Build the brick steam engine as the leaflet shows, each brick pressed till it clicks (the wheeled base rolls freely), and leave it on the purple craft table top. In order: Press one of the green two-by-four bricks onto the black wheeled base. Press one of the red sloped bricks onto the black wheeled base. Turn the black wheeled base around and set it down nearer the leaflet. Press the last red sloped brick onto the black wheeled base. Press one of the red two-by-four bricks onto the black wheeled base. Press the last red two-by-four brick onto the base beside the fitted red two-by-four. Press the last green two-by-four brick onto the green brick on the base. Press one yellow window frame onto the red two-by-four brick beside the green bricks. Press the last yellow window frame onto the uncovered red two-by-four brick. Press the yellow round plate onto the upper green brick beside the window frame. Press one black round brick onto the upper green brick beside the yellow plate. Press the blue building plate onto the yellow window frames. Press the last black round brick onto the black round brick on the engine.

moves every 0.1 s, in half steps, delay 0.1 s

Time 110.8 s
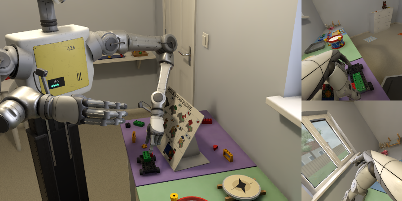C524 R472581432584525547552483416104t509490633i525612635m507613635r489613631e344621431 L491694562467594491476501597055t511498634i516400635m507453580r489456571e516593656

L533468522508498502500
L547452530510496503500
L557436535513494506500
L562420539513492506500
L566404538513490506500
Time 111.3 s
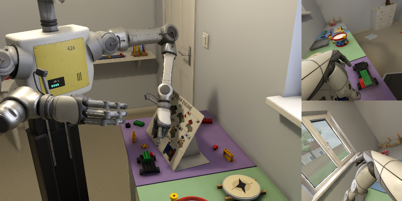C524 R472581432584525547552483416104t509490633i525612635m507613635r489613631e344621431 L501684568465594497473493596055t511498634i517400635m507453580r489456571e518577657

L564390537512488508500
L557378533509488507500
L548372528507486506500e458358486
L540370522505484506500
L531372515501484502500
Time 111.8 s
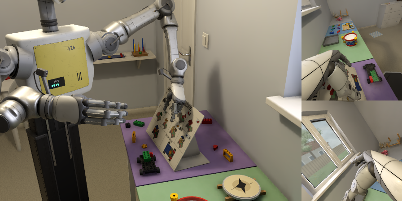C524 R472580432584525547552483416104t509490633i525612635m507613635r489613631e344621431 L517655577459591502464482591055t511498634i517400635m507453580r489456571e512541655

L520384510499486502500
L511400505497488503500e445418482
L506418502497490503500e453434482
L502438501498492501500e463454485
L502460499498494501500e477474491
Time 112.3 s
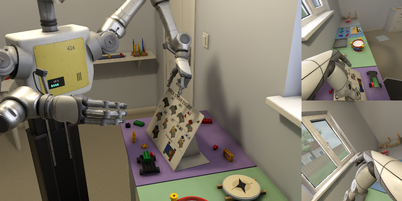C524 R472580432584525547552483416104t509490633i525612635m507613635r489613631e344621431 L523627579457590496453481586055t511498634i517400635m507453580r489456571e496516651

L500482500
hold
hold
hold
hold
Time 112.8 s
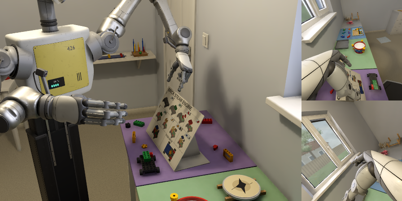C524 R472581432584525547552483416104t509490633i525612635m507613635r489613631e344621431 L523621578457590494451482585055t511498634i517400635m507453580r489456571e493512650

L496498501
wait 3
L501500502498498499500
L517504505496494499500e510510503
L541512508489488501500e521522506
L569522514485480502500e530536511
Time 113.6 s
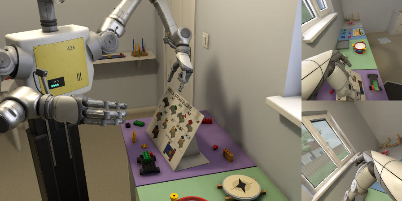C524 R472580432584525547552483416104t509490633i525612635m507613635r489613631e344621431 L525622578457590492449483584055t511498634i517400635m507453580r489456571e493513651

L591534524482474499500e535546514
L602544538482470497500e537552517
L601552548485466496500e537556515
L591556551489468495500e534554512
L571552550493472494500e529548508
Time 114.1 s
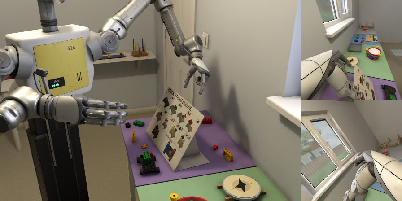C524 R472581432584525547552483416104t509490633i525612635m507613635r489613631e344621431 L549632585462587469431495572055t511498634i517400635m507453580r489456571e502525654

L549540539497478495500
L527522522499488496500
L508506509
L498498501501498498500
hold
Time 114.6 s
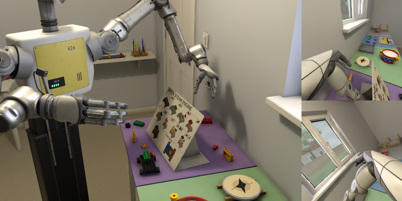C524 R472580432584525547552483416104t509490633i525612635m507613635r489613631e344621431 L561641593469586460420500561055t511498634i517400635m507453580r489456571e506532655

hold
hold
L494506515496498499500
L490518526495496496500t501497500i500504500
L494546534491492495500t501493500i500507500
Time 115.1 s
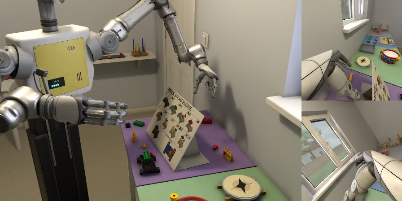C524 R472581432584525547552483416104t509490633i525612635m507613635r489613631e344621431 L561641594470586459420500560055t511498634i517400635m507453580r489456571e506533656

L502574536489490495500t502491500i500510500
L511592532491492495500t502490500i500510500
L519596522495494496500t502489500i500511500
L529594502t502490500i500510500
L537590488500500500500t501492500i499505500
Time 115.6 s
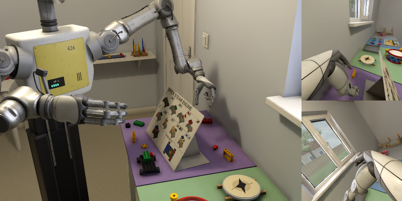C524 R472580432584525547552483416104t509490633i525612635m507613635r489613631e344621431 L563660601476583450416508554035t513485634i517415636m507453580r489456571e513547657

L540590484506504502500t499500500i500503500
L538592490510506503500t501488498i502516497m500500498r500500498
L537592494512508501500t500501500i500502500m500500501r500500501
L537590494512508503500t500499500
L534584489510506503500
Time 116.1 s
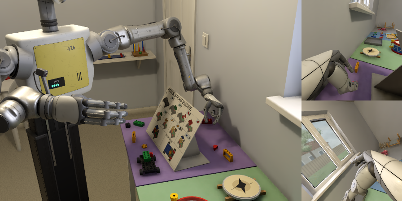C524 R472581432584525547552483416104t509490633i525612635m507613635r489613631e344621431 L573686599472585455419503558017t515474633i517429634m507453579r489456570e522573652

L532574484
L523556484i500499500
L514536487
L506518493
hold
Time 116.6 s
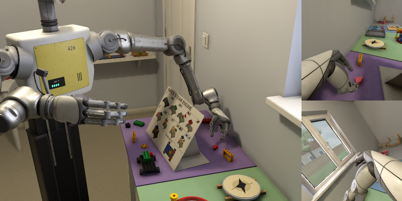C524 R472581432584525547552483416104t509490633i525612635m507613635r489613631e344621431 L581704595469586460420500561023t514477634i517422636m507453581r489456572e526594642

hold
L498496501
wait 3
L498496501
hold
L498496499
hold
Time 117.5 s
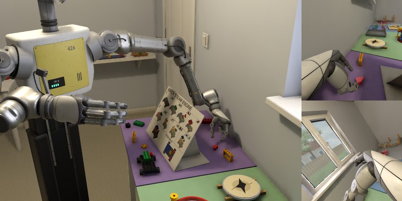C524 R472580432584525547552483416104t509490633i525612635m507613635r489613631e344621431 L581705595469586460420500560023t514477634i517422636m507453581r489456572e526593642

hold
L491518493t501497501i500504500
L485538485t501496501i500505500e504536480
L484544483t501496500i500505500
L487536486t501494500i500505500
L490526491t501495500i500505500
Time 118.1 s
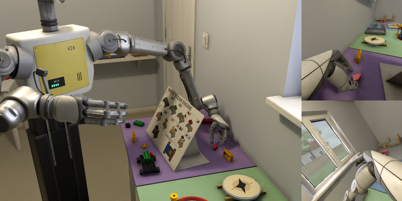C524 R472581432584525547552483416104t509490633i525612635m507613635r489613631e344621431 L579712592469586460420500560017t515473634i517427636m507453581r489456572e526599640

L493514494t501496500i500506500
L495504496t501496500i500506500
Lt501495500i500506500
Lt500497499i500504499m500500499r500500499
L498500499t500493498i501508497m500500497r500500497
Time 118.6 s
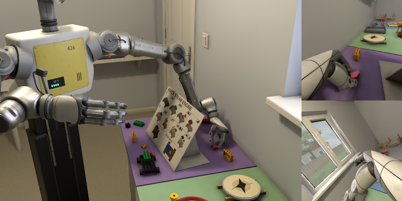C524 R472580432584525547552483416104t509490633i525612635m507613635r489613631e344621431 L578715592469586460420500560009t515468635i516432636m507453581r489456572e526602639

Lt501488496i502512495m500500496
L498500499500500500500t501488497i502510497r500500497
Lt501487497i502510497m500500497r500500497
Lt501488497m500500497r500500497
Lt501488497i501510497m500500497r500500497
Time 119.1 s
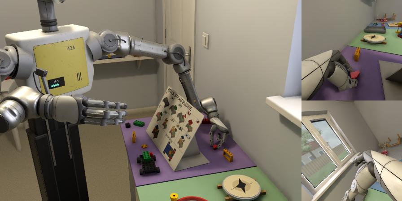C524 R472580432584525547552483416104t509490633i525612635m507613635r489613631e344621431 L578715592469586460420499560008t516468634i517434635m507453575r489456566e526602638

Lt501488497m500500497r500500497
L498496501t501488497m500500497r500499497
L499478512t501488497m500500497r500499497
L498454529t501489497i501508498m500500497
L494432548t501490497i501507498m500499497r500499498
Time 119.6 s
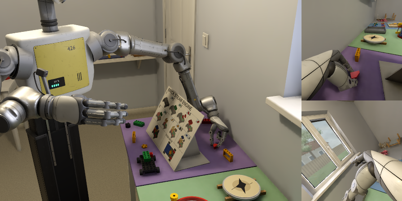C524 R472581432584525547552483416104t509490633i525612635m507613635r489613631e344621431 L579713593469586460420499560008t516467634i517434635m507453571r489455562e526601639

L492422564499496502500t501492498i501507498
L486434583497490503500t500493498i501506498m500499500r500499500
L479452594496484507500t500492498i501508498
L476468599495478509500t500491498i501509498
L476474599493474509500t500490497i501510497m500500499
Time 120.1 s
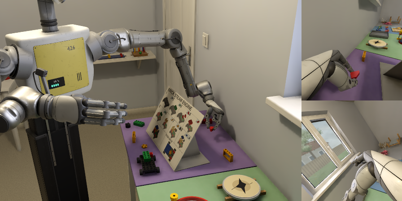C524 R472580432584525547552483416104t509490633i525612635m507613635r489613631e344621431 L575696616471584455414497551009t516467634i517433636m507452569r489454561e521582652

L474476599494472507500t501489497i502511497r500500499
L472478598496472507500t501490497i502510497e486476521
L468478597496472505500t501489497i502510497e489478518
L465480594496472505500t500490497i501509497
L458480590497472503500t501489497i501511497
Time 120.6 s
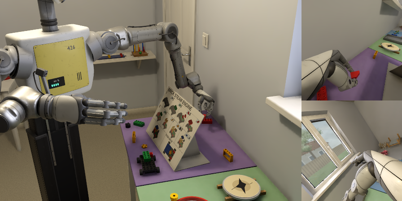C524 R472581432584525547552483416104t509490633i525612635m507613635r489613631e344621431 L569691639479581445405495529008t516467634i517434635m507452568r489454560e517576658

L452478586497472503500t501490497i501509497
L442478579499470504500t500489497i501510497
L432480570499470504500t501488497i502511497
L421486558501470502500t501488497
L414494546501470502500t501488497
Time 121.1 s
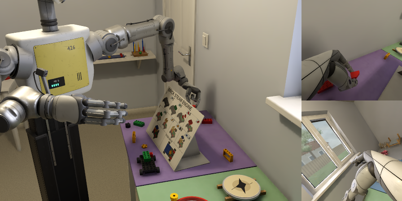C524 R472580432584525547552483416104t509490633i525612635m507613635r489613631e344621431 L553686662494580440400492499008t516467634i517434635m507452568r489454560e512567663

L408504532501470502500t500489497
L406512523503470503500t500489497
L404518516503468503500t500489497
L405520510503468503500t501488497
L407524505503470503500t501488497
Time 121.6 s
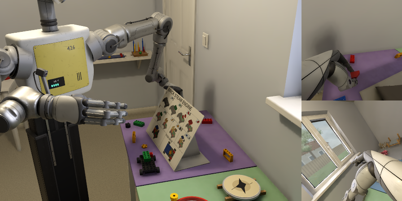C524 R472581432584525547552483416104t509490633i525612635m507613635r489613631e344621431 L532689668509581442404491473008t516467634i517434636m507452568r489454560e511566664

L408528501505470504500t501489497e499534504
L411530499505468504500t501489497
L414530496505468504500t501489497
L416532497507468506500t501489497
L418536495507470506500t501489497
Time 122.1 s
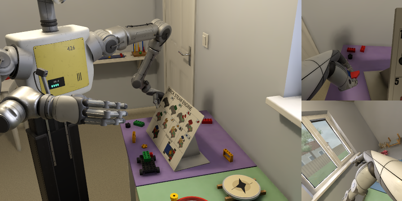C524 R472580432584525547552483416104t509490633i525612635m507613635r489613631e344621431 L509697668522584451417490445008t516467634i517434636m507452568r489454560e509576666

L432548491505476506500t501489497
L448558487505482504500t501489497
L468556487t501489497
L484544489t500492498i500508498
L493524494t500495499i500505499m500500501r500500501
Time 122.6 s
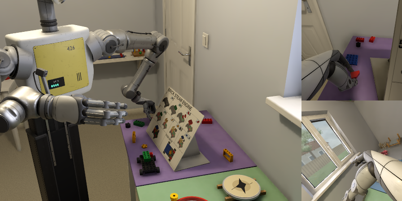C524 R472580432584525547552483416104t509490633i525612635m507613635r489613631e344621431 L495710666527587458427490432008t516467634i517434636m507452568r489454560e506592668

Lt500495499m500500502r500500502
Lt500495499m500500503r500501503
Lt500495499
L498500499
L498506499499500496500
L498512499500500494500
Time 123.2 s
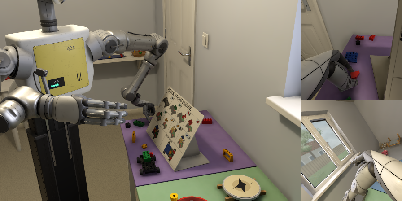C524 R472581432584525547552483416104t509490633i525612635m507613635r489613631e344621431 L495712665527587458427490432009t516468634i517433636m507452571r489455563e505595668

L496514499502502494500
L498510499502502494500
L498504499
L498502501501500498500t500494498m500501501r500500501
L498502501
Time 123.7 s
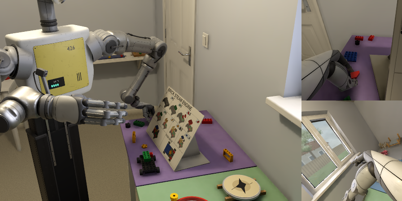C524 R472580432584525547552483416104t509490633i525612635m507613635r489613631e344621431 L495715665531586458426494433009t516468634i517433636m507452571r489455563e503600668

hold
Lt500492498i500506498
Lt501491498i501507498m500499499r500500499
Lt501493498i501506498
Lt500498500i500502500m500500499
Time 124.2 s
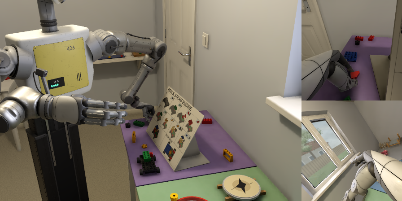C524 R472581432584525547552483416104t509490633i525612635m507613635r489613631e344621431 L495715665531586459426494433008t516468634i517434635m507453572r489455564e503600668

Lt500501500i500499500m500501501r500500501
hold
Lt500501500i500498500
hold
Lt500503499i499495500
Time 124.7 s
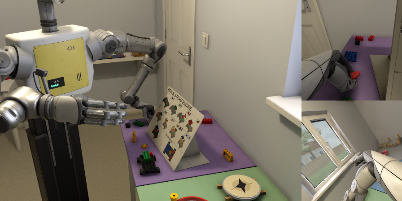C524 R472581432584525547552483416104t509490633i525612635m507613635r489613631e344621431 L495715665531586459426494433011t515470634i517433635m507453572r489455564e503600668

Lt499507499i499489500m500500502r500501502
Lt499508500i499484500m500500505r500501504
Li498485500m499500505r500501505
Lt500501500i499488500m499500505r500501504
Lt500499500i498492500
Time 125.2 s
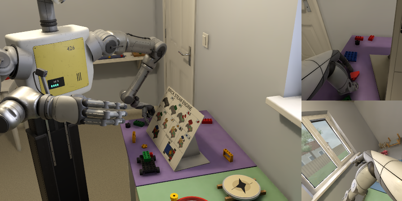C524 R472581431584525547552483416104t509490633i525612635m507613635r489613631e344621431 L495715665531586459426494433024t514478634i517422635m507453576r489456568e503600668

L498498501i499494501m500500502r500500501
L494488505r500500501
L493474510i499498501m500500501
L489462516i500504500e508472502
L487456515i501507500
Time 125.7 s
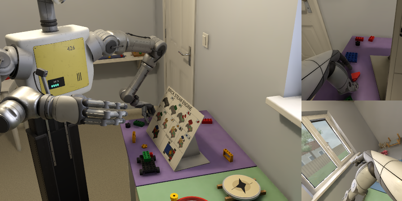C524 R472581432584525547552483416104t509490633i525612635m507613635r489613631e344621431 L495713666531586459426494433027t514477634i515414635m507453580r489457571e503598668

L488462511
L491472510
L494486505
hold
hold
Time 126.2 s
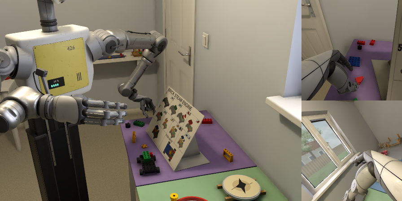C524 R472580432584525547552483416104t509490633i525612635m507613635r489613631e344621431 L492705669531586459426494433024t514477634i517421635m506453580r489457571e504592669

hold
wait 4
L504486514501504502500t500498500i499503500
L511474526505510504500i500504500
L515470534510520507500t500501500i500501500
L517476536515526513500t500499500i500502500
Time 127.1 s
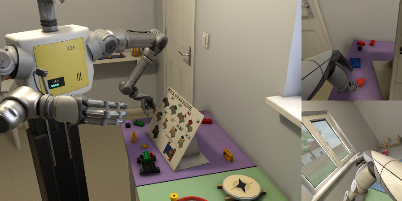C524 R472580432584525547552483416104t509490633i525612635m507613635r489613631e344621431 L494702671528587459424494435022t514476634i516423636m507453580r489457571e505589669

L518478538519530514500i500501500
L518480538519532512500t500499500i500501500
L518480538519532512500
L518480538520532510500
L516480540521532508500
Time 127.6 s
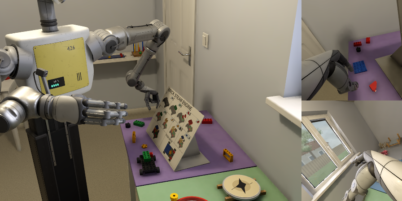C524 R472581432584525547552483416104t509490633i525612635m507613635r489613631e344621431 L498697682508595469410493457021t514475634i517423636m506453580r489457571e508576668

L516482540521530506500
L518482538522530504500
L519480537522532504500
L519480537524532503500
L519480535523532500500
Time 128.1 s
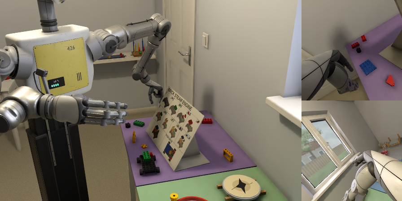C524 R472580432584525547552483416104t509490633i525612635m507613635r489613631e344621431 L503693693496599488402494484021t514475634i517423636m506453580r489457571e509568666

L523478529521532500500
L522476523521532498500
L527478508522532496500
L526480491522532496500
L517486471523532494500
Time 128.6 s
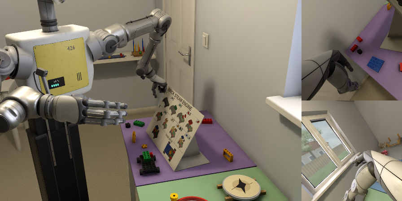C524 R472580432584525547552483416104t509490633i525612635m507613635r489613631e344621431 L509688700496599510401495512021t514475634i517423636m506453580r489457571e510562665

L504492457521532492500
L490500454519532491500
L480506455517532490500
L471512456518534488500
L466514459517534486500
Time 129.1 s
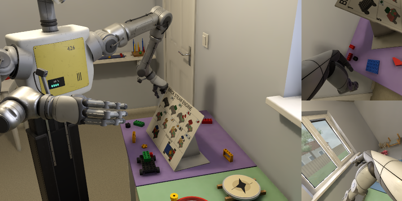C524 R472581432584525547552483416104t509490633i525612635m507613635r489613631e344621431 L511686691509596528408496540021t514475634i517423636m506453580r489457571e510559663

L463516462517532486500
L461516462515532485500
L459518463513534485500e498556508
L457518467513534483500
L457520467511534482500
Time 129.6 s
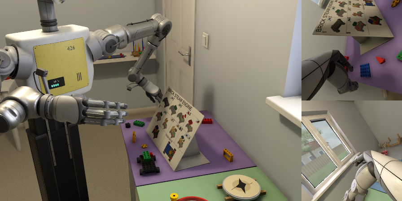C524 R472581432584525547552483416104t509490633i525612635m507613635r489613631e344622431 L501691680533587536427500568021t514475634i517423636m506453580r489457571e510574666

L459518469509534482500
L465516475506528485500
L474512480503520488500
L478510483503518488500
L480510484503516488500
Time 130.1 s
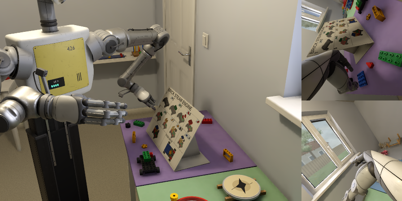C524 R472580432584525547552483416104t509490633i525612635m507613635r489613631e344622431 L494695673552579532445503584021t514475634i517423636m506453580r489457571e506585668

L479510486503516490500
L479510486503518490500
L479510486503518490500
L479512486503518488500
L475524478501520488500
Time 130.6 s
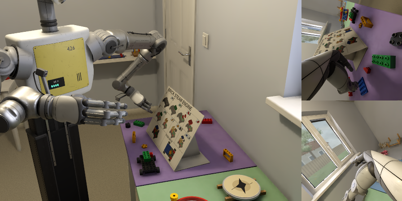C524 R472580432584525547552483416104t509490633i525612635m507613635r489613631e345622431 L490697669564573524460505591021t514475634i517423636m506453580r489457571e503593670

L477536472499522487500e480558496
L486540475500514492500
L497538480501506496500
L501524490
L501508496
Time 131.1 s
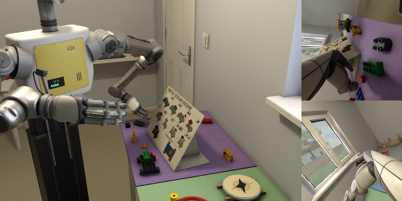C524 R472580432584525547552483416104t509490633i525612635m507613635r489613631e344621431 L486706662573567515473507596021t514475634i517423636m506453580r489457571e498605669

hold
hold
L509516505t500499500i500502500
L523534507t501496500i500506500
L527538506
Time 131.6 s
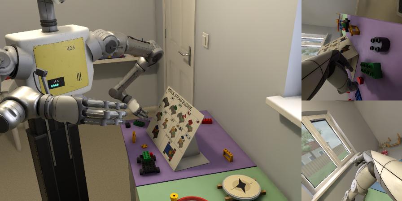C524 R472580432584525547552483416104t509490633i525612635m507613635r489613631e344621431 L488709662573567515473507596021t514475634i517424636m506453580r489457571e498607669

L522530504t501496500i500506500
L513520504500500500500t501497500i500506500
L507512504t501497501i500506500
L501506502t500497500i500506499
Lt501496500i501506500
